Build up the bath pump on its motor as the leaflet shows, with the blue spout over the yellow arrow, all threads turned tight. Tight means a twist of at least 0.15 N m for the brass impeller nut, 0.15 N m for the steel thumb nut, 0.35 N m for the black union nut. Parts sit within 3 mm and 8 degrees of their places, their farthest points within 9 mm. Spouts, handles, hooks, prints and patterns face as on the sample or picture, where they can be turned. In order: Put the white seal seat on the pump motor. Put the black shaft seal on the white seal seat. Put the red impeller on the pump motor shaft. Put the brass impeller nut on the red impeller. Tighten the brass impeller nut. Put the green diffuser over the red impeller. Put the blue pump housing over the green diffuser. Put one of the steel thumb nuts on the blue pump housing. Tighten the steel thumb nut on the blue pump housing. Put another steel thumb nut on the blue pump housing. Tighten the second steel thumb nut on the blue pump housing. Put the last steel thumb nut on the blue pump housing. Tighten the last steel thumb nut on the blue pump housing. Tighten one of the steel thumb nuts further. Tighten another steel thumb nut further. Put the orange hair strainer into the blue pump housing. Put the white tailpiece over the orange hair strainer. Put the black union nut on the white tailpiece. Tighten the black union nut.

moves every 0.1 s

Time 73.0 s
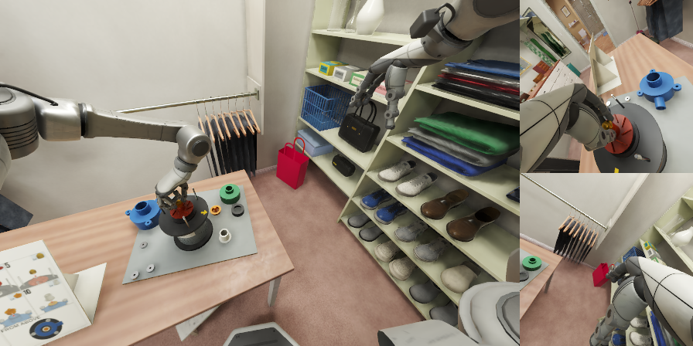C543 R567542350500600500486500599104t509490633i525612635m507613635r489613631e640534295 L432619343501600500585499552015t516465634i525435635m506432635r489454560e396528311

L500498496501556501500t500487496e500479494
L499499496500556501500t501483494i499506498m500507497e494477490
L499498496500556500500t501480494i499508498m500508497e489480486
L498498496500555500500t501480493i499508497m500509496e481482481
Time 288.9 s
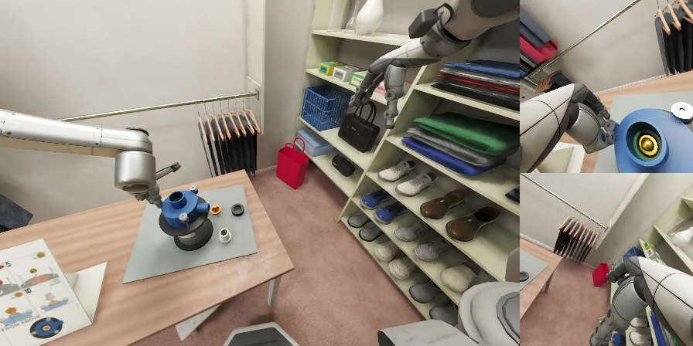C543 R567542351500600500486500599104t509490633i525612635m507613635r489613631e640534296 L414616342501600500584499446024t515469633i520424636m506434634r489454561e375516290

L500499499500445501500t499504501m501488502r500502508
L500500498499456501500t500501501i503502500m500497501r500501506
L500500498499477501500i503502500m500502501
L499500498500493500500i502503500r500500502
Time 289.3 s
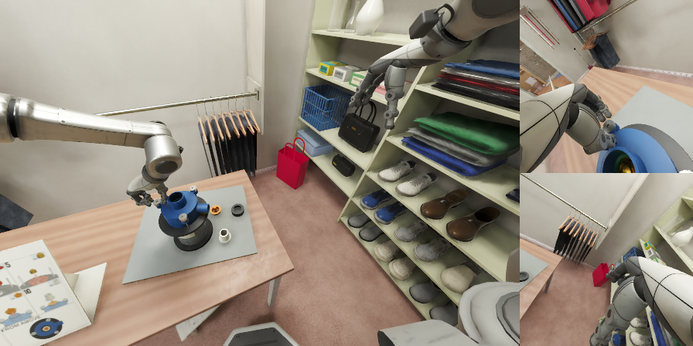C543 R567542350500600500486500599104t509490633i525612635m507613635r489613631e640534296 L415616342500600500600500501032t515473634i524425635m507425635r489456570e382521299

L499499498m500502500r500500501
hold
Lt500497500i500502500m500504500
L500500500500502500500t501496500i500505500m500505500
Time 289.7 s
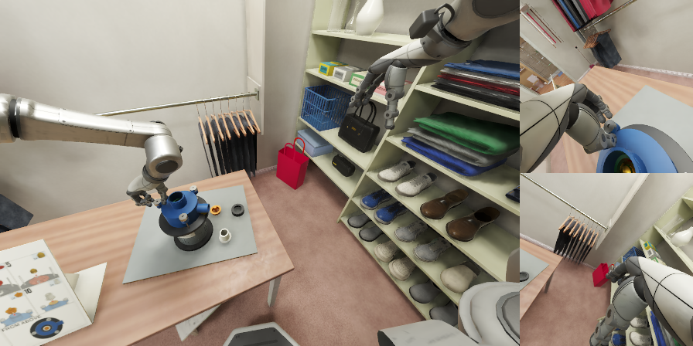C543 R567542350500600500486500599104t509490633i525612635m507613635r489613631e640534296 L415616342500600500600500502029t515472634i525427635m507427635r489456571e382521299

L499500500500505500500t501496500m500505500
L499499499500508500500t501496500i500505500m500505500
L499499498500512500500t501496500i500505500m500505500
L500499498500519500500t500494498i500503499m500503498
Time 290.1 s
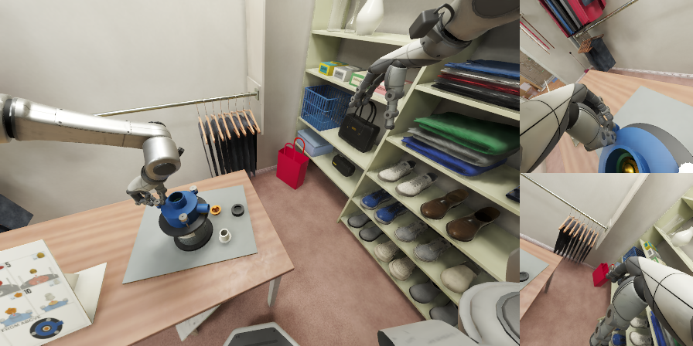C543 R567542350500600500486500599104t509490633i525612635m507613635r489613631e640534296 L415616342500600500600500491019t516468634i525433636m507433636r489456571e381520298

L500499498500525500500t502479493i499509497m500510495r500500498e493492490
L500499498500529500500t504466485i498515494m499516492r500500497
L499498498500527500500t505459479i497520491m499521489r500500497
L499498498500521500500t505460479r500500497
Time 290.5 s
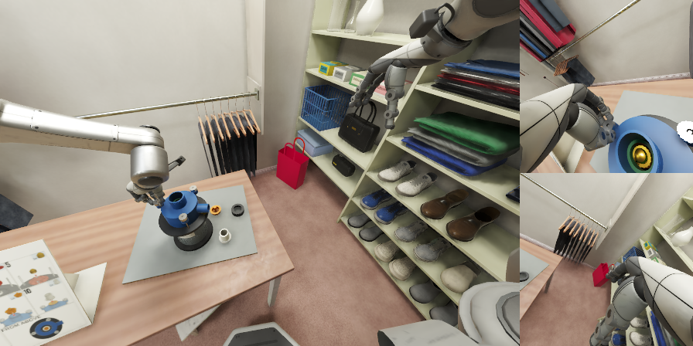C543 R567542350500600500486500599104t509490633i525612635m507613635r489613631e640534296 L415616341500600500589500455015t516465633i526433635m507434635r489456568e377517293

L499498499501515500500t505459480i496522491r500500497
L500498500501511500500t505460480r500500497
L500498501500507500500t505461480m497519491r500500497
Lt504462482i498522492m497517492r500499497
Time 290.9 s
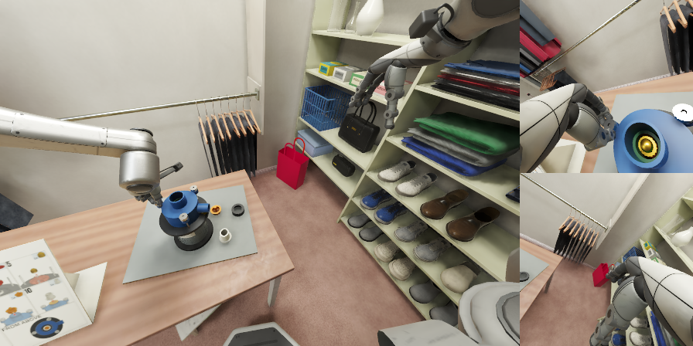C543 R567541351500600500486500599104t509490633i525612635m507613635r489613631e640534296 L415617341499600500581500441014t516465633i524433635m509436634r489456565e375516290

Lt504465483i499520492m497515492r500499497
Lt503467485i499519493m497514493
Lt503469487i498517493m499512494r500499498
Lt501484495i498509497m500506497r500500499
Lt500499500i499500500m501500500r500500501
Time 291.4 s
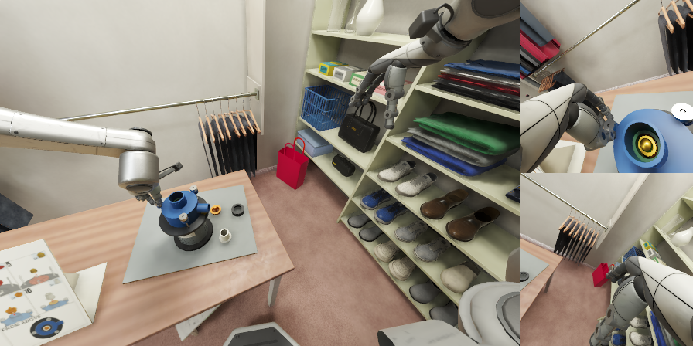C543 R567542351500600500486500599104t509490633i525612635m507613635r489613631e640534296 L415616342499600500580500441014t516465634i525433635m506437634r489455561e375516290

Lt500501500i500499500m501499500
hold
Li500499500m501499500
Lt500500499i500499500m500499500
Lt499504499i500495500m500495500
